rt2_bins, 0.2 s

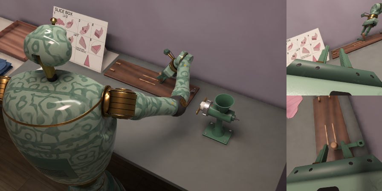R 571 -271 935, 22 63 -74, 94 -34 0, 41. L 406 115 996, 86 -50 13, -36 -76 -54, 34. Base. Camera -667 -568 2119, 65 22 -72, 22 -97 -9

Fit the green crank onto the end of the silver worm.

0 130 131 122 128 128 128 160 128 128 128 128 128 128 176 128 128 128
